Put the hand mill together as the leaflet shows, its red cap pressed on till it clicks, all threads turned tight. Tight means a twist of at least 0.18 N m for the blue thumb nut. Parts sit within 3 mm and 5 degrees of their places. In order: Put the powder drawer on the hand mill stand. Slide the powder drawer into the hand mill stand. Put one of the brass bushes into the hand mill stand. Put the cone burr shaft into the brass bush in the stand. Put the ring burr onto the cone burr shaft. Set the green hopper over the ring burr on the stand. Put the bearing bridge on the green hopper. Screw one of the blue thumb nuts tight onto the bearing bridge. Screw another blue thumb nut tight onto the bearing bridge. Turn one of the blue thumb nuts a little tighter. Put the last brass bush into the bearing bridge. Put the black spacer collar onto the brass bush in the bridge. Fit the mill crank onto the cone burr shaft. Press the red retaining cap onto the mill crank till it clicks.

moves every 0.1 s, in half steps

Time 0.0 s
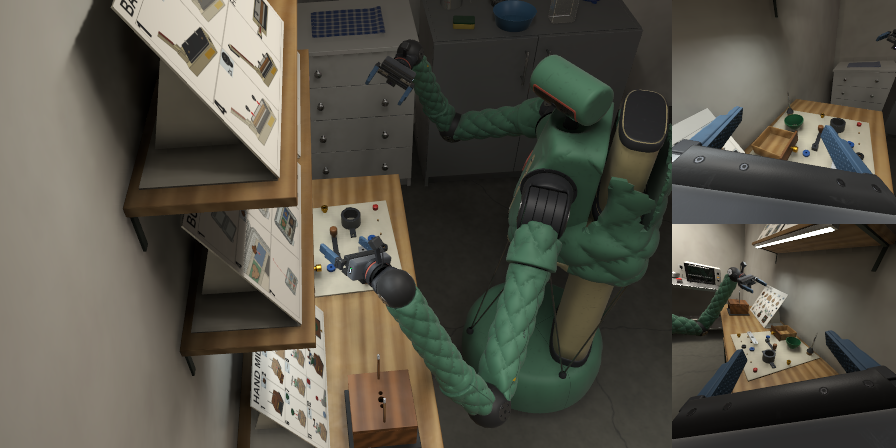C546 R524800683454508411418458538110e599904769 L488804528443516581580535549110e583902467

R503498501 L503496501
B498504503
B494514512
B490526523
B485536531
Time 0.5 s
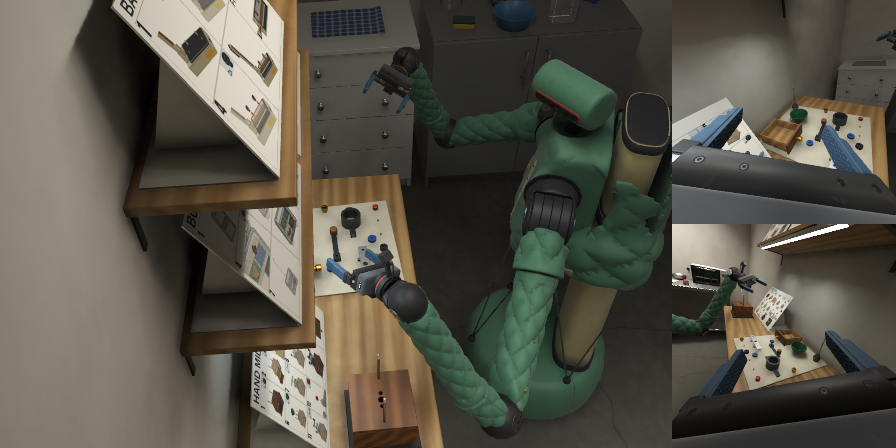C546 R521800667459508409416458534110e593904760 L494804512439516578577535553110e589902458

B483541535
B483542536
B485535530
B489526523
B494514513
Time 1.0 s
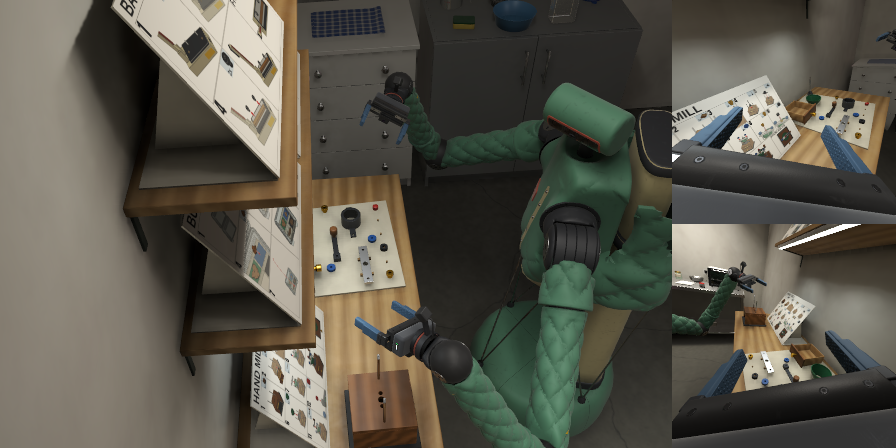C546 R518800631469508405413458525110e580904730 L508804473431516571571535561110e609902429

hold
hold
B500502502
B499503502
B499503502
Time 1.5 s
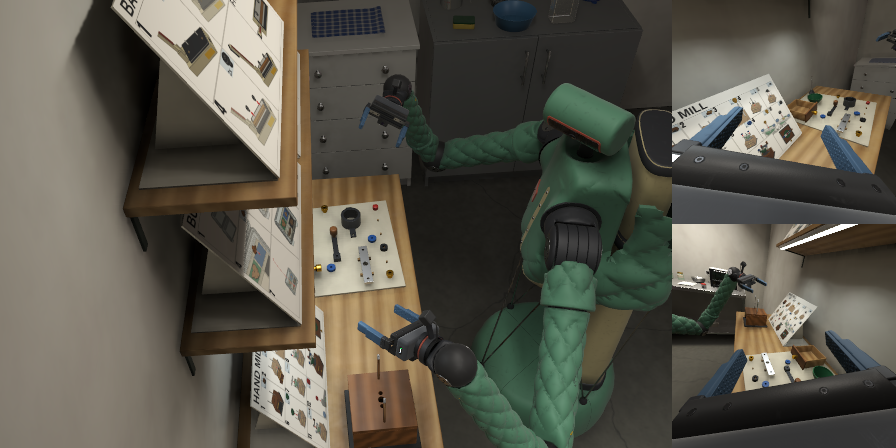C546 R518800628470508405412458524110e578904726 L509804470431516570571535562110e612902426

B498504503
B498505504
B498506505
B498506505
B497507506
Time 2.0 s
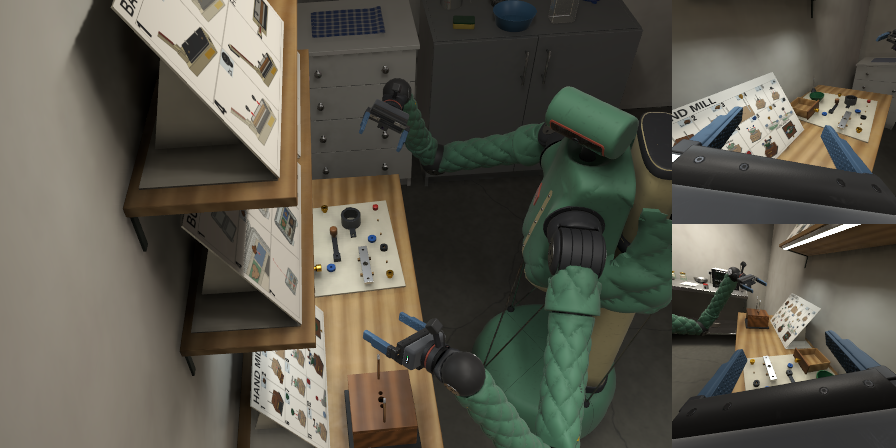C546 R518800623471508405412458523110e577904722 L511804465430516569570535563110e615902422

B497508507
B497508507
B496509508
B496510508
R504496501 B496509508
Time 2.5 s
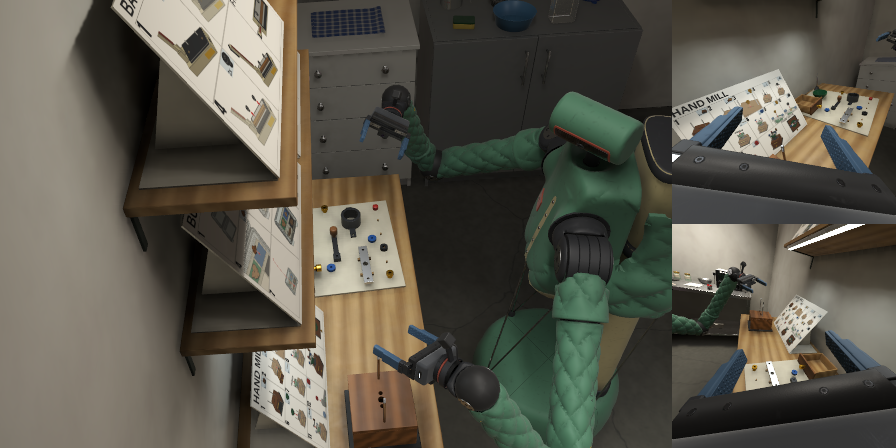C546 R518800613474508404411458520110e574904714 L516804455428516567568535565110e621902416

B496509509
B496510509
B496510508
B496510508
B497510509
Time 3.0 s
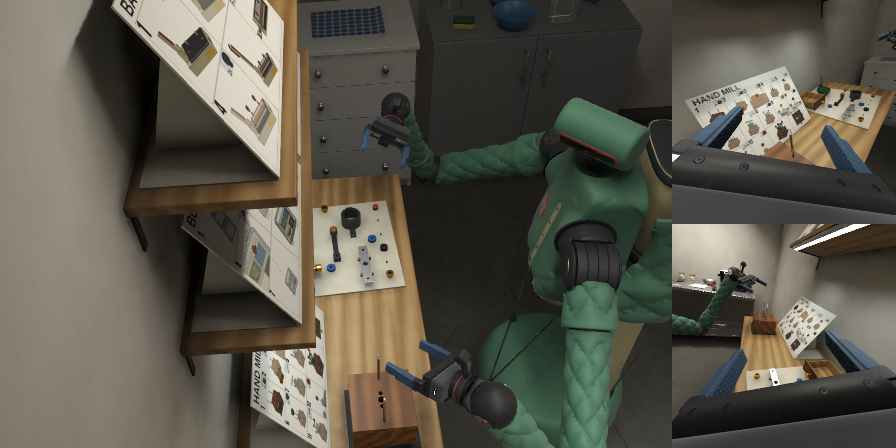C546 R519800603477508403411458517110e571904706 L522804444425516565566535567110e628902409

B497510509
B496510508
B496510508
B496509508
B496508507
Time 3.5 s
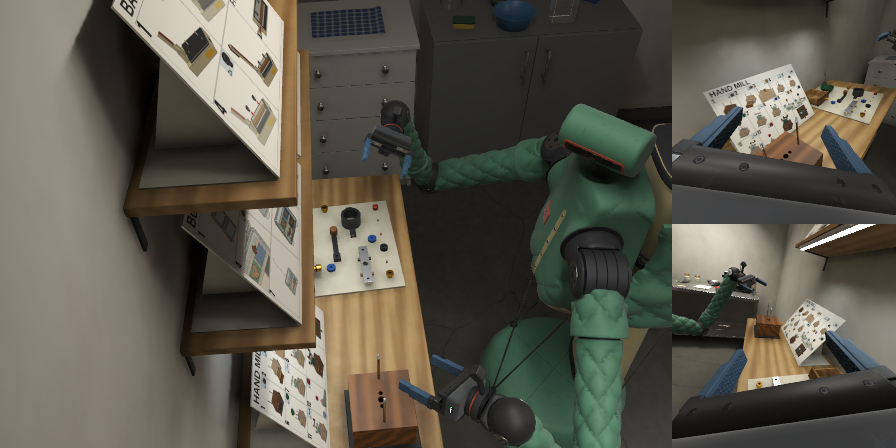C546 R520800592480508402410458515110e569904697 L528804434423516562563535569110e634902402

B497508507
B498507506
B498507506
B497506506
B497505505
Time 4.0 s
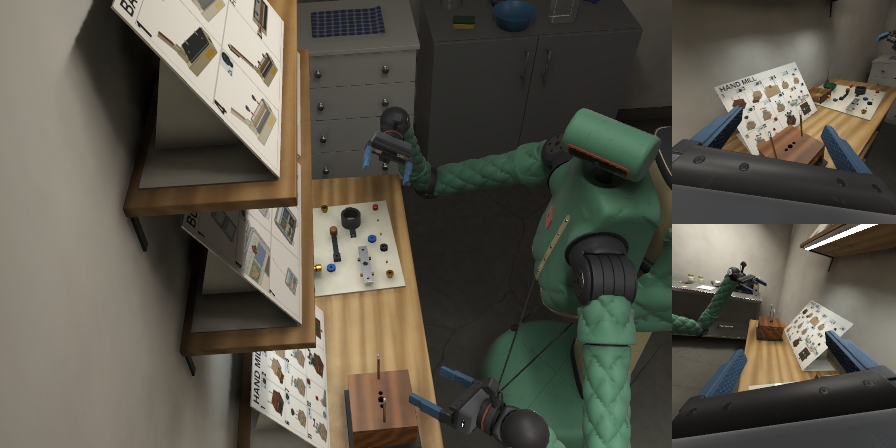C546 R520800585483508402410458512110e567904690 L532804427422516561562535570110e640902397

B498505503
L503496503 B499504503
B499503503
hold
B500501501
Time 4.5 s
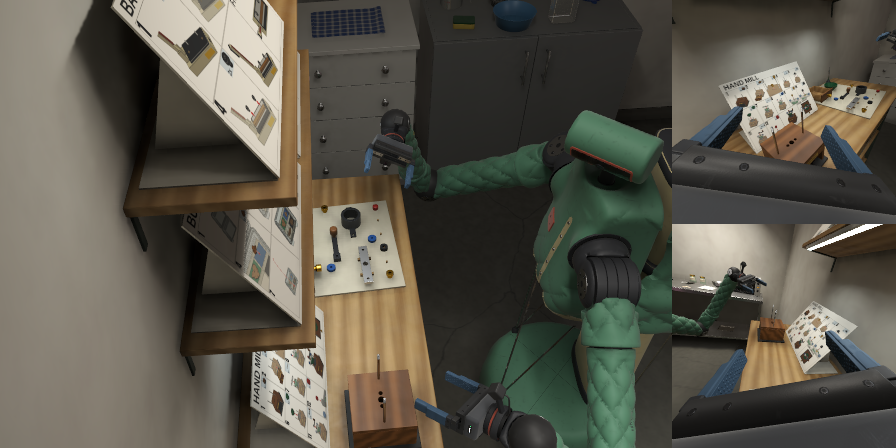C546 R521800582483508402410458512110e566904687 L534804424422516560561535571110e642902395

hold
hold
B500499499
B502493494
B503489491
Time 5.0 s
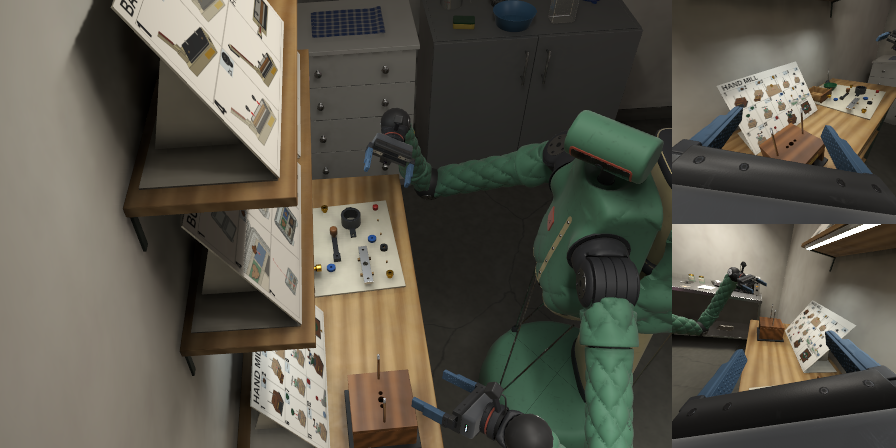C546 R520800585482509402410458513110e567904689 L532805427422516561562535570110e641902396

R502498512
hold
hold
hold
hold
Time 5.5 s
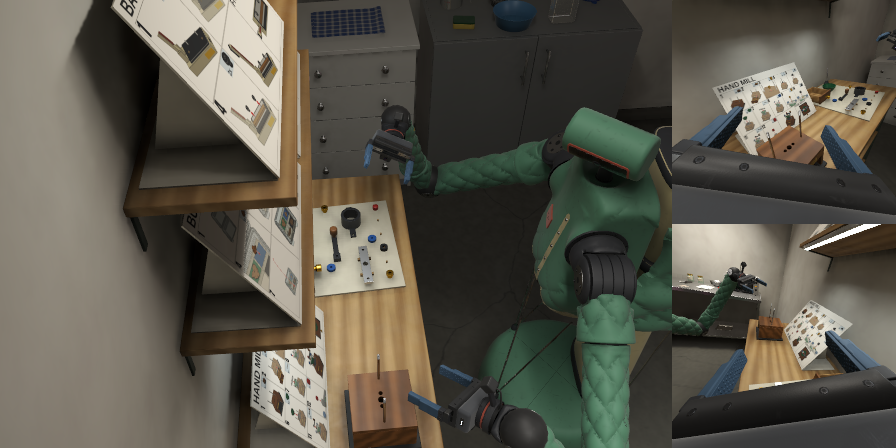C546 R520800587482509402410458513110e567904692 L531804429423516561562535570110e639902399

hold
hold
hold
hold
hold
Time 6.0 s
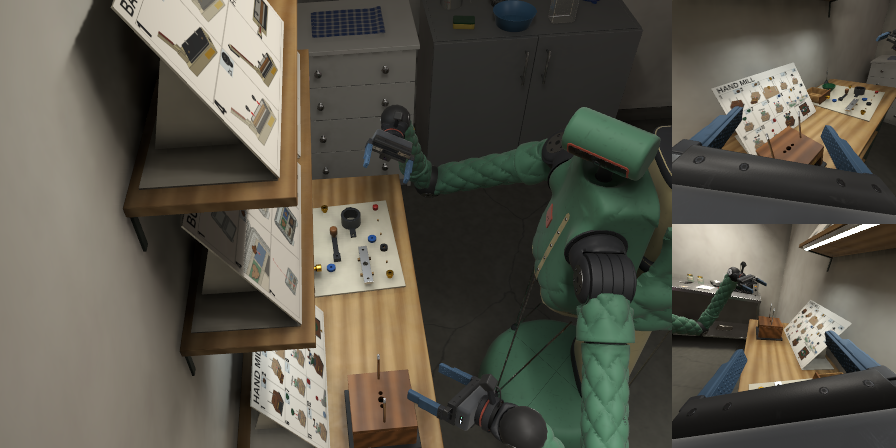C546 R520800588482508402410458513110e568904692 L531804430423516561562535570110e639902398

hold
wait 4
R503496503 L503494503
R503490503e499494496 L503488503e500492500
R503484501e499488496 L503482501e500484500
R503476501e501480496 L503476501e500478500
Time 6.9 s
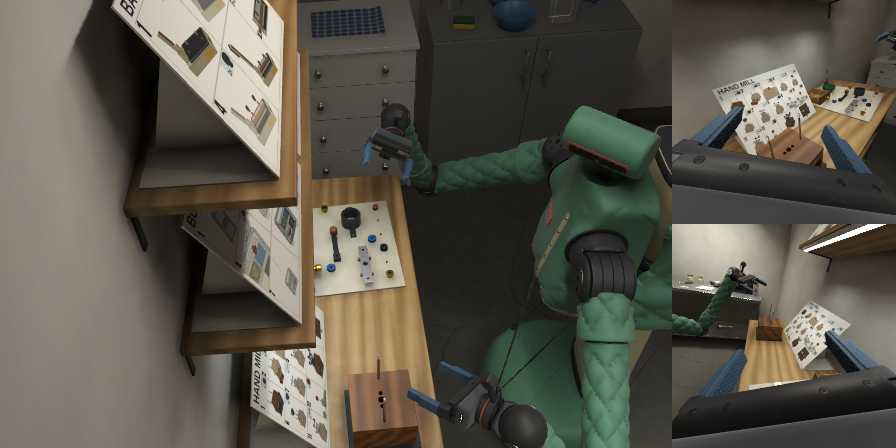C546 R520798588482508402410458513110e568902692 L531802430423516561562535570110e639900398

R503472503e501476496 L503472503e498474501
R503464503e499468496 L503464503e498466501
R503460501e499464496 L503458501e500462500
R503452501e497458497 L503450501e499454498
R503450503e494456496 L503448503e497452497
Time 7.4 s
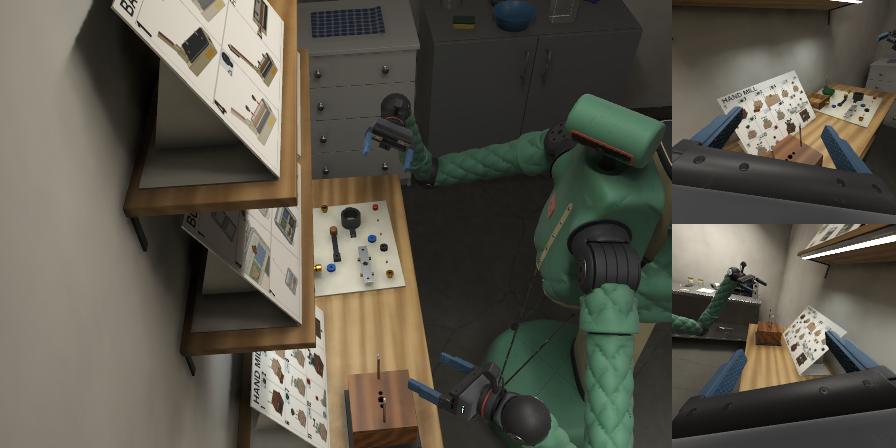C546 R520789588482508402410458513110e567893692 L531792430423516561562535570110e639890398

R503448503e494454496 L503448503e496452495
R503452501e496456495 L503452501e497454497
R503454501e497458497 L503452501e497456499
R503458503e501462496 L503456501e498460501
R503458503e499462496 L503456503e500458500
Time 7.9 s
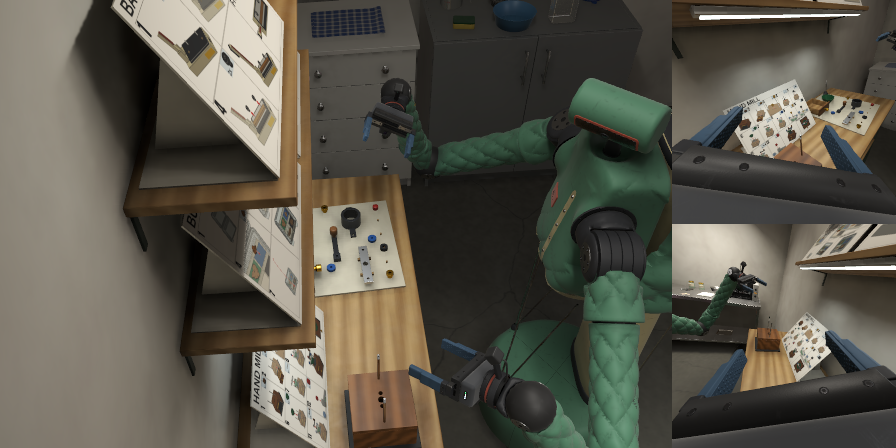C546 R520776588482508402410458513110e567880692 L531780430423516561562535570110e638878398

R503458501e499462496 L503458503e500460500
R503456501e498460494 L503456503e500458500
R503456503e498460494 L503454501e498458501
R503456503e499460496 L503454501e498458501
R503456503e499460496 L503456503e499458498
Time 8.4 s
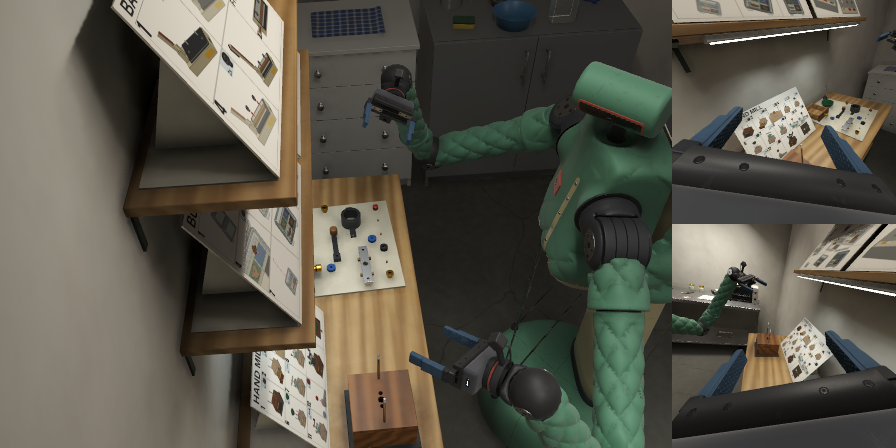C546 R520765588482508402410458513110e567869692 L531769430423516561562535570110e638867398

R503456503e498460494 L503456503e499458498
R503456503e498462494 L503456503e500458500
R503458501e501462496 L503456501e500458500
R503456501e499458496 L503454501e497456499
R503456503e499460496 L503454503e497458499
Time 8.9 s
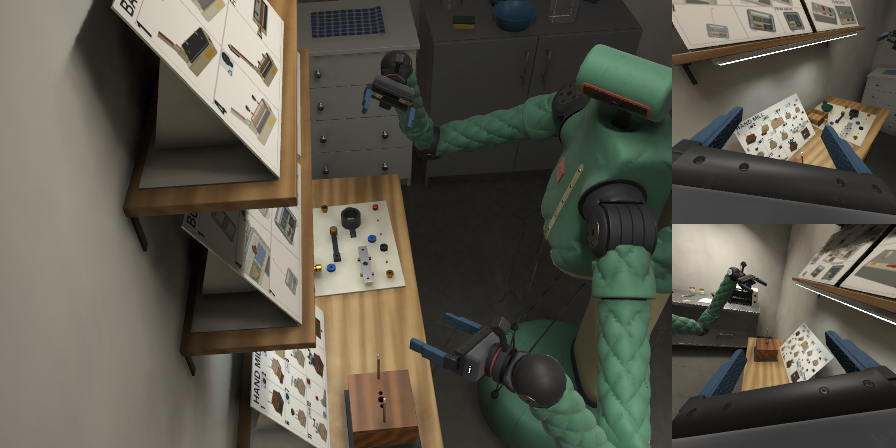C546 R520754587482508402410458513110e567858692 L531758430423516561562535570110e638856398

R503456503e498460494 L503454503e498458501
R503454503e498460494 L505454503e499456498
R503456503e496460495 L505456503e499458498
R503460501e499464496 L503460501e498460501
R503458501e498462494 L503456501e497458499
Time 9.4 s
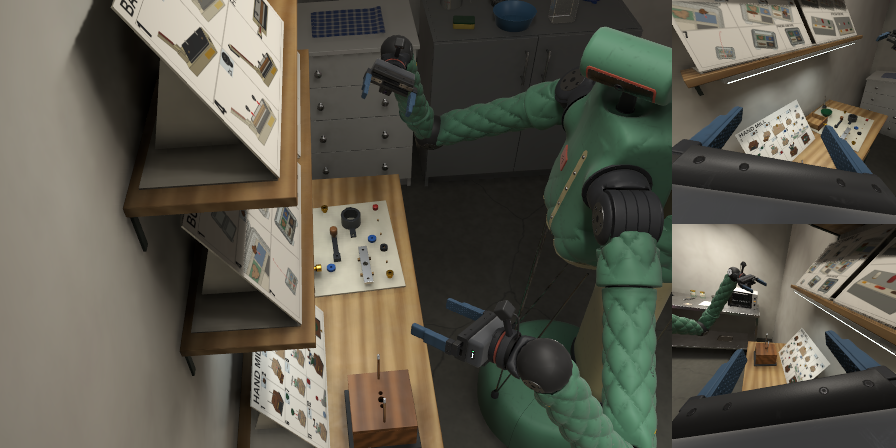C546 R520743588482508402410458513110e567847692 L531747430423516561562535570110e638845398

R503456503e498462494 L503456503e497458499
R503458503e499462496 L503456503e498458501
R503458503e499462496 L503456503e497458499
R503456503e498460494 L503456503e499456498
R503456503e498460494 L503456503e500458500
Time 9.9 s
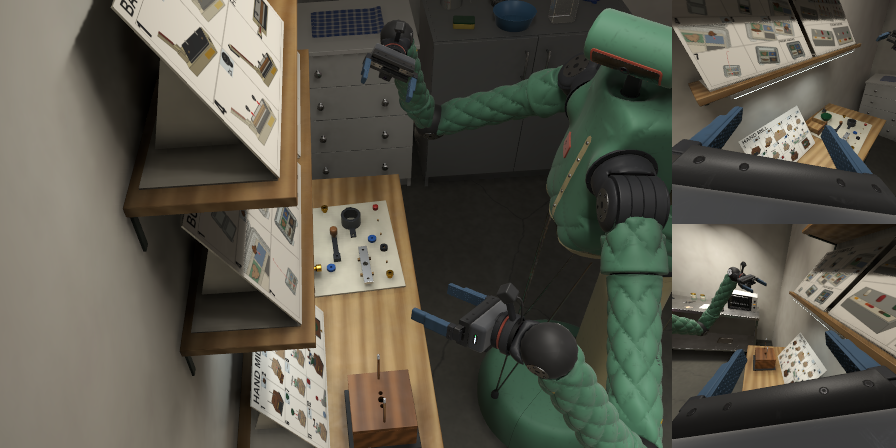C546 R520731588482508402410458513110e567835692 L531735430423516561562535570110e638834397

R503456503e498460494 L505456503e497458499
R503458503e498462494 L503456501e498458501
R503458501e498462494 L503456501e497456499
R503456501e498460494 L503454503e497456499
R505456503e498460494 L505454503e497456499
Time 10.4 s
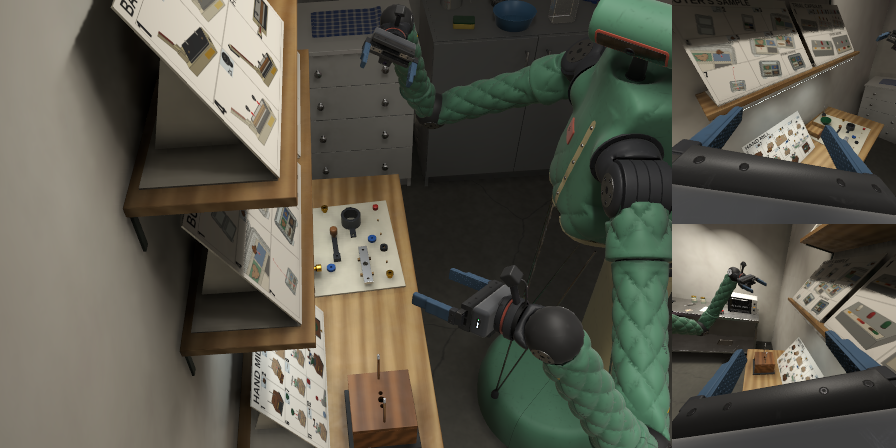C546 R520720587482508402410458513110e567824692 L531724430423516561562535570110e638822398

R505456503e499460496 L503456503e497458499
R503458503e499462496 L503458503e500458500
R503456503e498460494 L503456503e499456498
R503454503e498460494 L503452503e497456499
R503458503e498462494 L505454503e497458499
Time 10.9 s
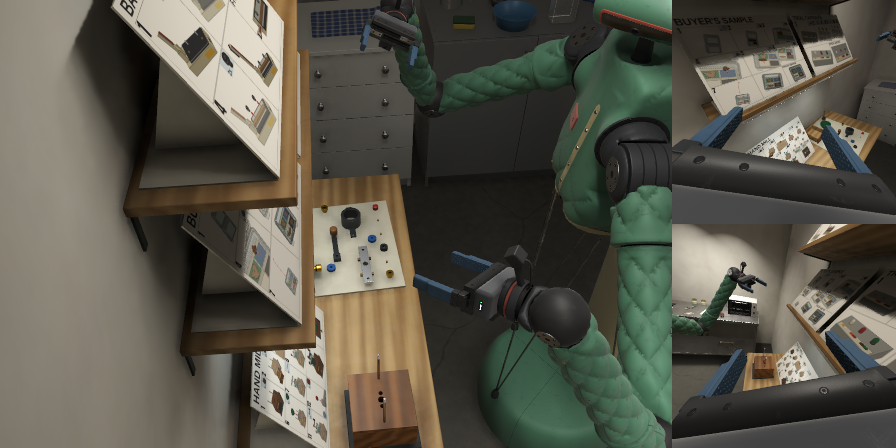C546 R520709587482508402410458513110e567813692 L531713430423516561562535570110e638811398

R503460503e500464494 L505458503e498460501
R503464503e503468495 L503466503e501464504
R503470503e504472494 L503470503e501470504
R503478503e503482495 L503476503e499476503
R505486503 L503484503e497484499
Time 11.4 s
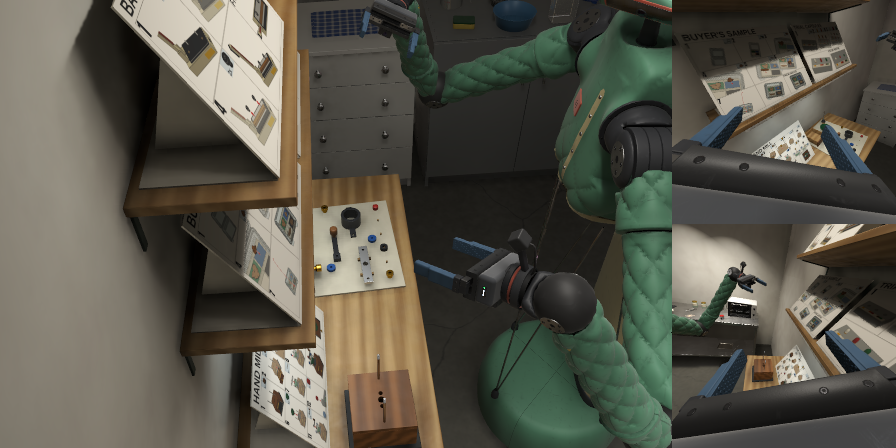C546 R520701588482508402410458513110e568805692 L531705430423516561562535570110e639803399

L503490501
R503494501
hold
hold
hold
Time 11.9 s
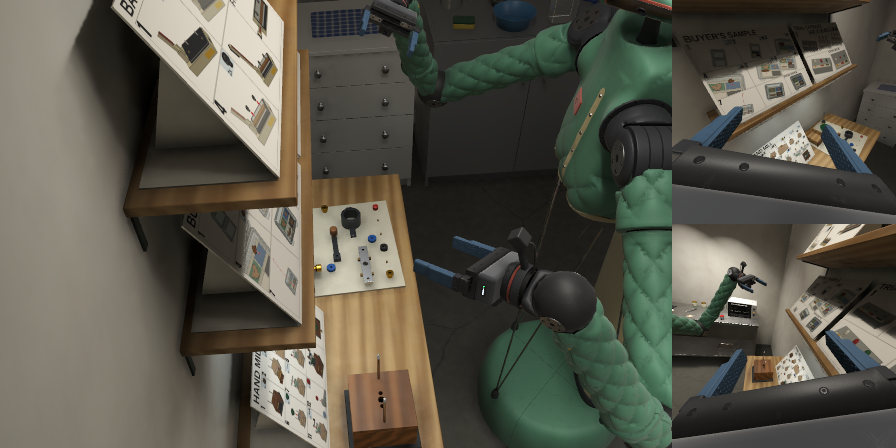C546 R520700587482508402410458513110e568804692 L531704429423516561562535570110e639802398

B499502501
B497508506
R504496501 B494518514
B490527522
B487535527
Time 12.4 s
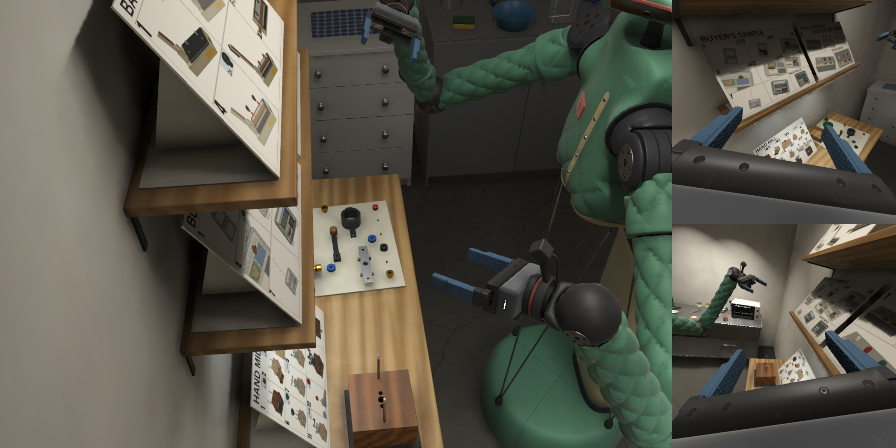C546 R521700576486508401410458510110e565804680 L538704418420516558560535572110e648803390

B485540531
B484541532
B485538531
B487534527
B490525519
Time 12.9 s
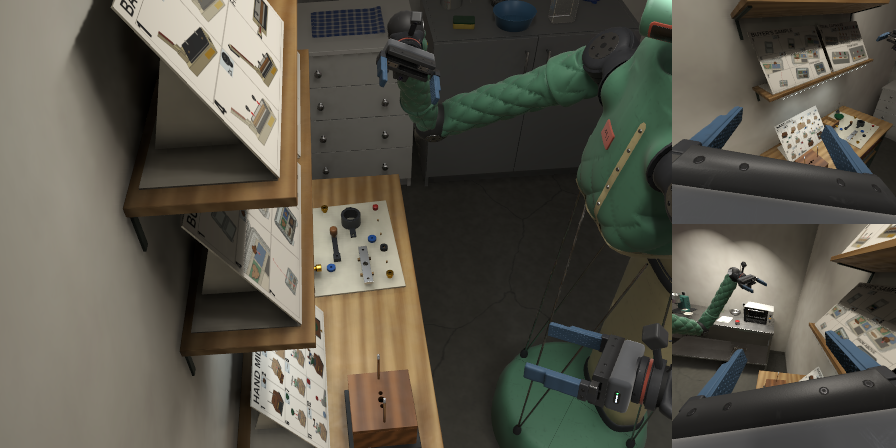C546 R530700535497509400409458499110e561804647 L564704380414516549551535579110e675802367

B494515512
hold
hold
hold
hold
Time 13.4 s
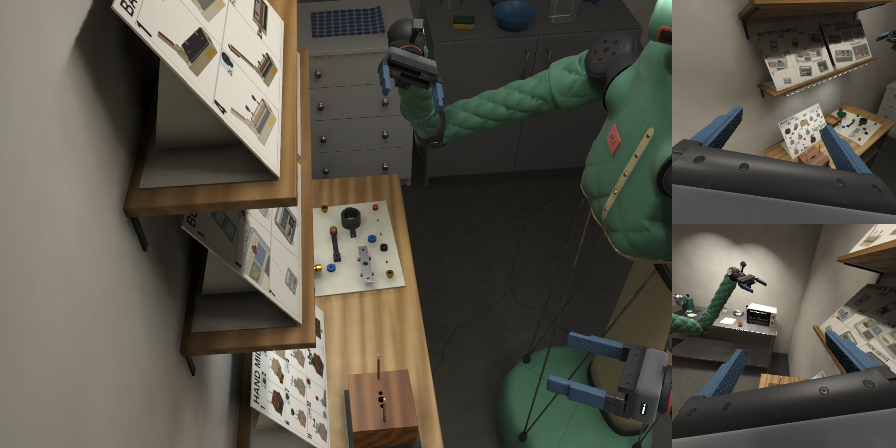C546 R530701531499508400409459498110e561804641 L568704377413516547550535579110e680802363

L510500491
hold
hold
hold
hold
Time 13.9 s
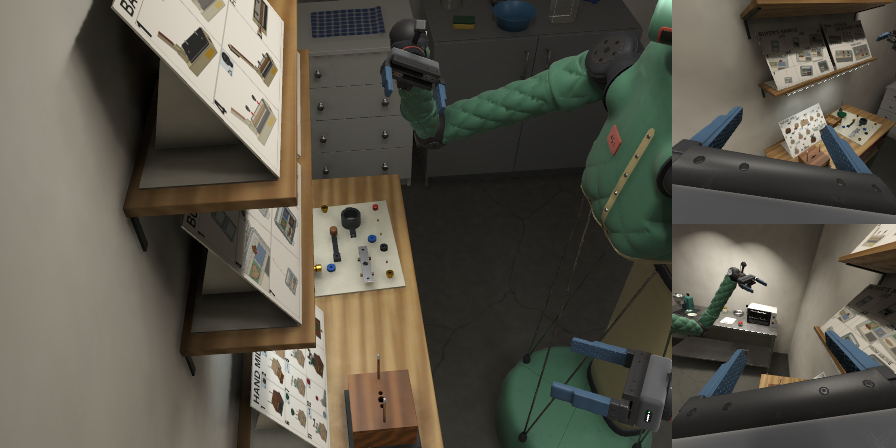C546 R532700529499508400409458498110e560804641 L569704375413516547550535580110e680802363

hold
R503498503
R507496496
R513494489498496501500e495496497
R519492486496492501500e497494503 L504498501
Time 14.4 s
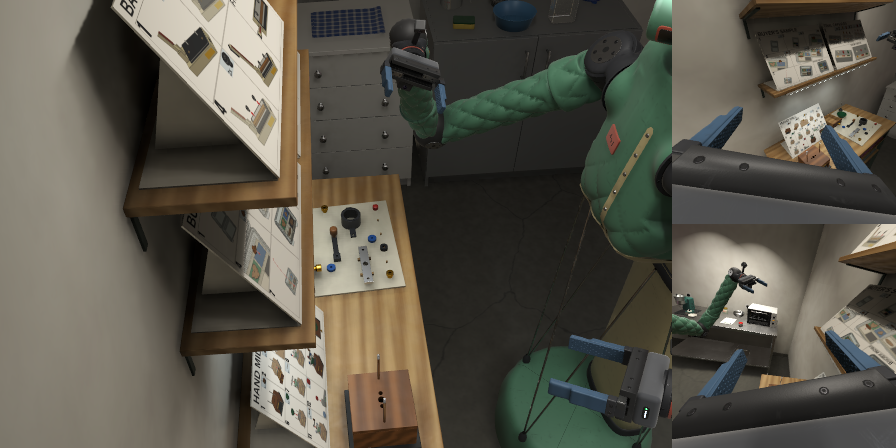C546 R532700528500508400409458497110e560803641 L568704376413516547550535579110e680802363

R522492483494492500500e498492507
R526492477491490499500e497490509
R529492474489486499500e493486511
R533492466489484497500e492482513
R535492464488486495500e494480514
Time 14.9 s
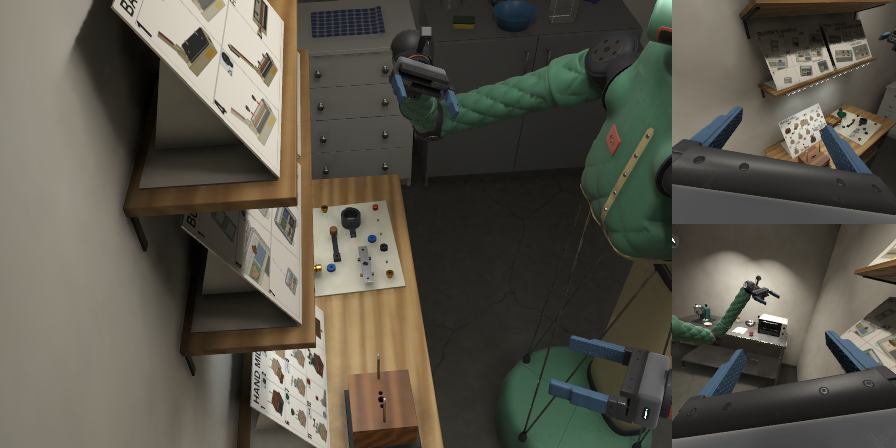C546 R539699520511500401409459490110e559799645 L568704376413516547550535579110e680802363

R536494461485486492500e495478518
R534498462484486490500e495476523
R530500463483488487500e495474525
R524504465482490483500e495472525
R515512468483494480500e496470528
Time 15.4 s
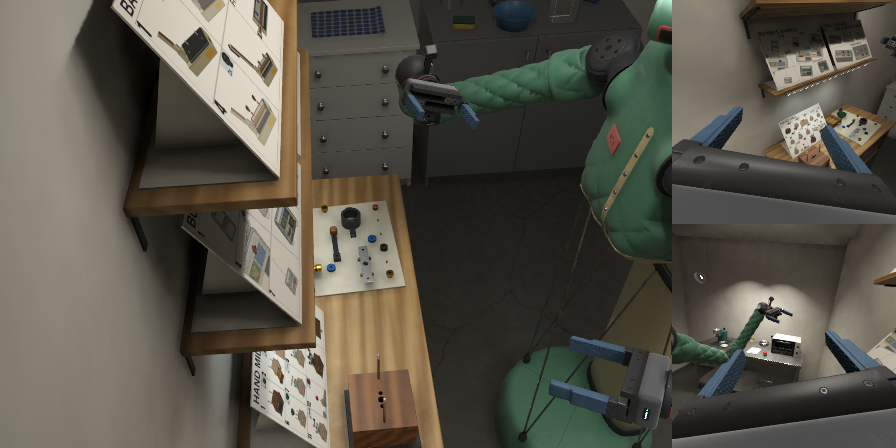C546 R547699509521484404407467485110e558791653 L568704376413516547550535579110e680802364

R503520470484498476500e498470528
R491526471486504471500e500470527
R479538475488510468500e501470529 L503496503
R466552479492516467500e502468533
R451564486495520466500e504468532
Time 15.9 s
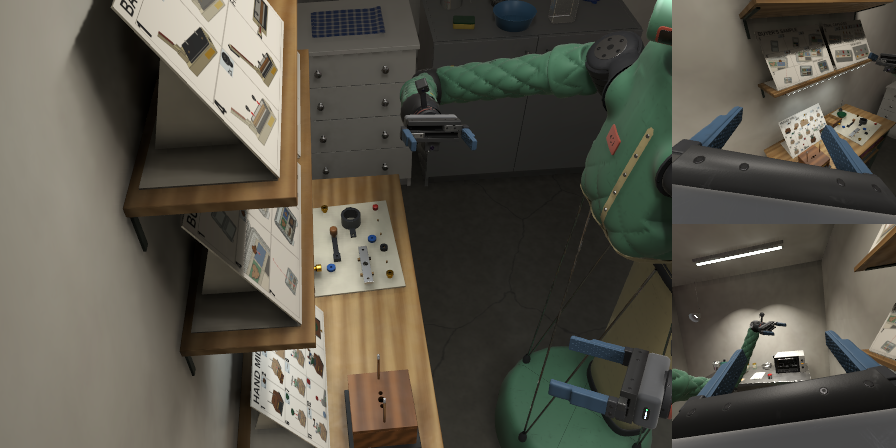C546 R542709501509468406400493493110e558781664 L568704376413516547550535579110e680802363

R441580494499526465500
R434598504503534463500e509468535
R426616517509538462500e510464539
R424630531514542464500e510460539
R426642545518544465500e511462534
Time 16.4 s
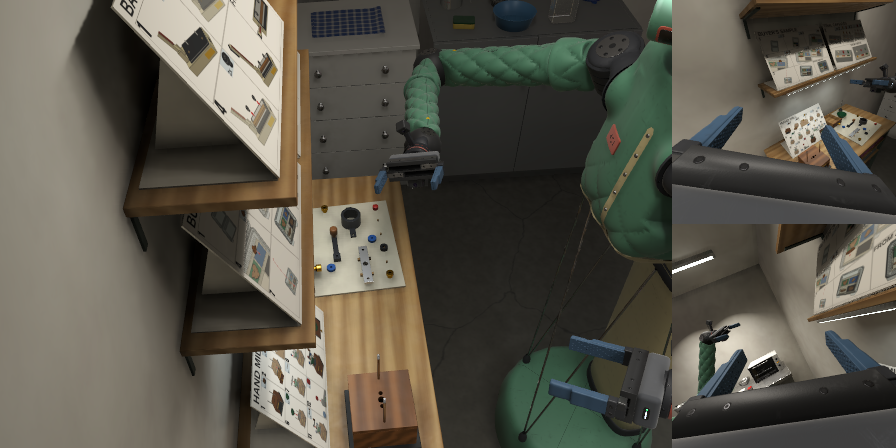C546 R522738502468475408407526525110e562773675 L568704376413516547550535579110e680802363

R433650559524546465500e511460534
R440656574529546467500e511460534
R449660590533546471500e513462534
R461662603535544470500e514466531
R475654613537542471500e514466529
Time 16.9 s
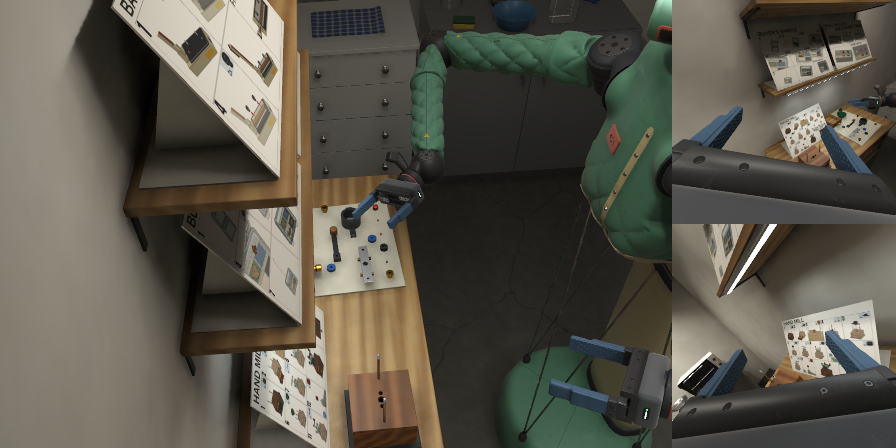C546 R506782524430513429437537569110e568764686 L568704376413516547550535579110e680802364

R488640615538538473500e512470524
R498630618536536476500e511472522
R508616617535532478500e512478519
R516604615535530478500e509478516
R521590605531526480500e508484512
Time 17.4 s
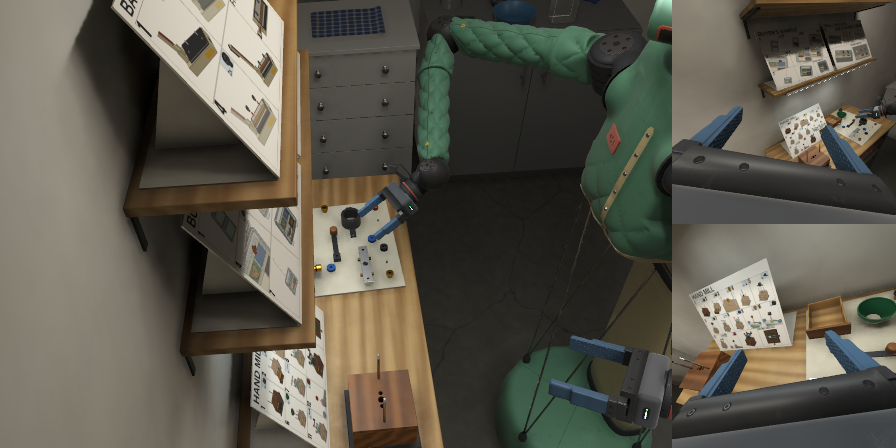C546 R506817555420548465471519594110e574757694 L568704376413516547550535579110e680802364

R524572593528522483500e506484511
R524558583524518484500e505486509
R523542566519514488500e504492505
R518530549514510491500e501494504
R512518532511506494500
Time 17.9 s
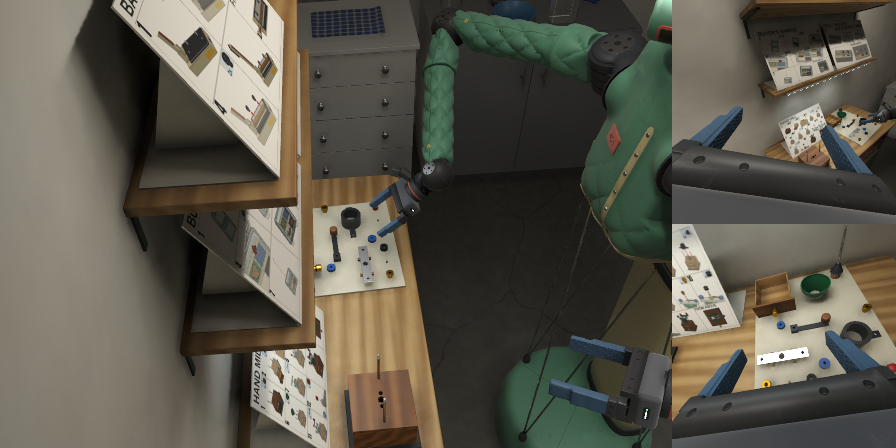C546 R512833576423563488487502599110e577754698 L568704376413516547550535579110e680802364

R505508517505504496500
hold
R503498501
hold
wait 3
R503496503
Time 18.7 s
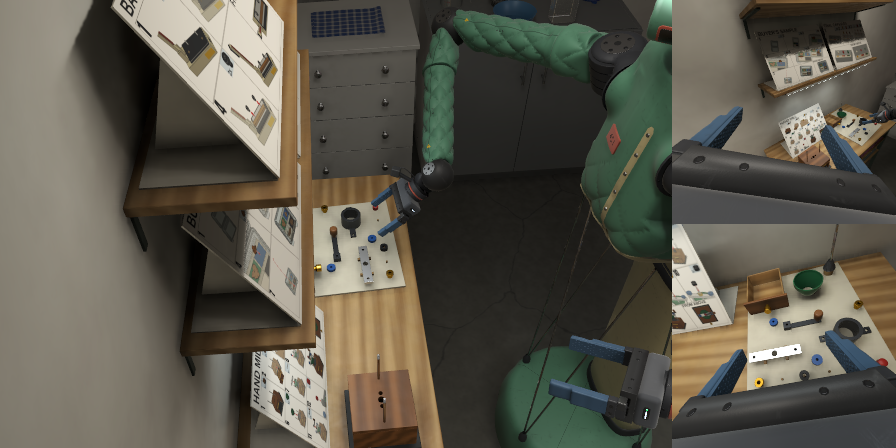C546 R513834578424565491489500599110e577754698 L568704376413516547550535579110e680802364

R503494503
hold
hold
hold
R484500488500500500460
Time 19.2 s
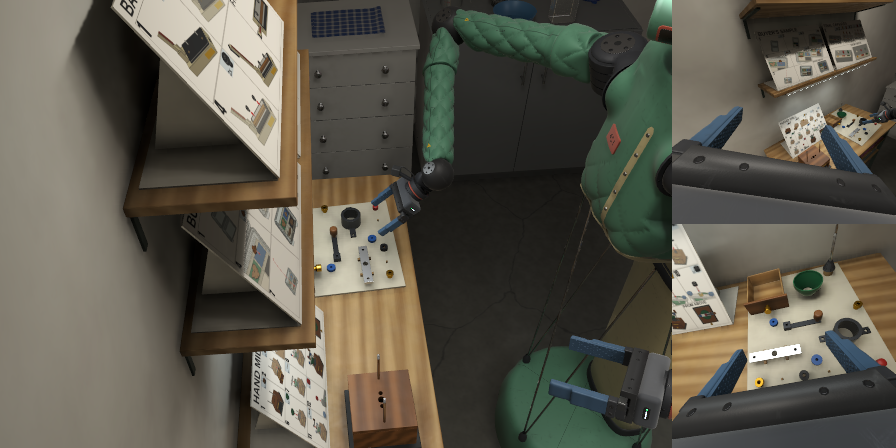C546 R512834577424565491489500599110e577754699 L568704376413516547550535579110e680802364

R463504476499500498460
R444510463501500496460
R433516454501500496460
R427518450501502496460e439508433
R427520450e440506431
